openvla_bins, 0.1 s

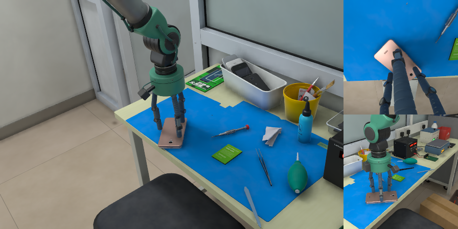R 6 36 1182, 11 83 55, 98 -1 -18, 75. Camera 710, -11 -83 -55

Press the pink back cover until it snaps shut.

128 129 129 128 128 128 90
